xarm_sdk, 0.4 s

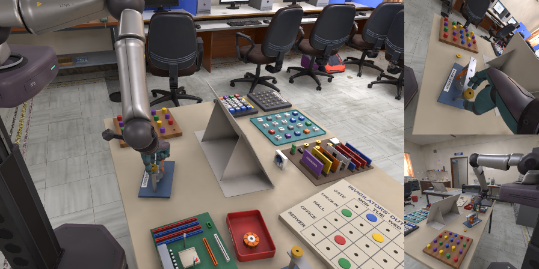R 459 -30 130, 0 0 -100, 17 99 0, 35, tips 15 22 124, 24 72 125, 6 72 125, -10 41 64, -21 39 58. Camera 604 -728 749, 1 82 -57, 100 1 4
arm.set_servo_cartesian([458.9, -30.4, 130.4, -180.0, 0.0, 170.4])
arm.set_gripper_position(314)
arm.move_thumb(15.0, 21.7, 124.5)
arm.move_index(23.8, 72.2, 125.2)
arm.move_middle(6.0, 72.1, 125.4)
arm.move_ring(-9.6, 40.6, 64.3)
arm.move_little(-21.2, 39.1, 58.2)

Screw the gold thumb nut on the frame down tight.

arm.set_servo_cartesian([447.0, -0.8, 130.2, -180.0, 0.0, 170.5])
arm.set_gripper_position(318)
arm.move_thumb(15.1, 21.5, 124.5)
arm.move_middle(5.8, 73.0, 125.4)
arm.move_ring(-9.6, 40.3, 65.9)
arm.move_little(-20.8, 38.9, 59.2)
